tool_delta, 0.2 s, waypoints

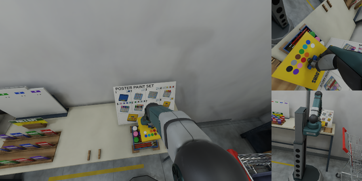R 109 706 292, 58 79 18, -81 57 11, 0, tips 45 52 117, 20 46 120, 5 40 64. Base. Head 83 52. Camera 825, 0 78 62, 100 0 0

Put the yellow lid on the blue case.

R513514493499501502500t493500501i500498499m500500500 B500500500
